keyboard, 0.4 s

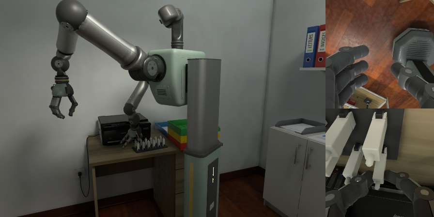R -203 520 1431, -6 85 53, -88 20 -42, 8, tips 0 -15 145, 23 100 131, 0 11 146, -23 99 132. L -467 211 963, 1 100 0, 63 0 78, 31, tips 0 25 145, 23 -23 146, 0 -24 147, -23 -23 146. Base. Camera 582, 0 19 98, 100 1 0

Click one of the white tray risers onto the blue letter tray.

R> d1 r38 w3 x8 thumb 0 10 -9 index 0 -7 5 middle 0 -12 -14 ring 0 -8 6 L> x1
